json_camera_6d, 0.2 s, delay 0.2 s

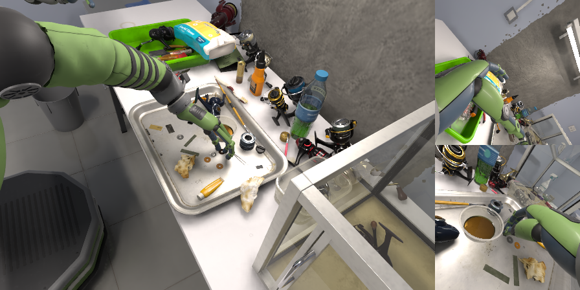R -26 6 826, 10 69 72, 89 26 -37, 13, tips 23 69 140, 24 89 144, 6 106 145. L -319 -439 853, 82 47 -32, -57 59 -57, 118, tips 15 27 141, 23 -110 144, 6 -110 144. Camera 641, 6 -65 -76
{"right": {"position": [-0.026, 0.006, 0.826], "rotation": [0.442, -0.674, 0.592, 0.892, 0.259, -0.371], "gripper": 0.013, "thumb": [0.023, 0.069, 0.140], "index": [0.024, 0.089, 0.144], "middle": [0.006, 0.106, 0.145]}, "left": {"position": [-0.319, -0.439, 0.853], "rotation": [0.081, -0.654, -0.752, -0.567, 0.591, -0.574], "gripper": 0.118, "thumb": [0.015, 0.027, 0.141], "index": [0.023, -0.110, 0.144], "middle": [0.006, -0.110, 0.144]}}

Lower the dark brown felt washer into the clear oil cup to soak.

{"right": {"position": [-0.025, 0.006, 0.827], "rotation": [0.442, -0.674, 0.592, 0.892, 0.260, -0.370], "gripper": 0.002, "thumb": [0.022, 0.067, 0.141], "index": [0.022, 0.077, 0.144], "middle": [0.006, 0.090, 0.145]}, "left": {"position": [-0.319, -0.439, 0.853], "rotation": [0.080, -0.653, -0.753, -0.567, 0.591, -0.573], "gripper": 0.118, "thumb": [0.015, 0.027, 0.141], "index": [0.023, -0.110, 0.144], "middle": [0.006, -0.110, 0.144]}}
